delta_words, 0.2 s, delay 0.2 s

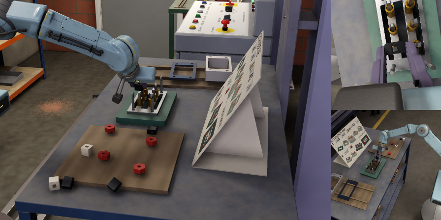R -97 506 1264, 12 73 67, 98 0 -18, 27. Base. Camera 615, 0 43 90, 100 0 0

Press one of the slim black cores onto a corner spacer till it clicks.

R right 1 down 26 away 1 tipaway 1 close 27 B500500500
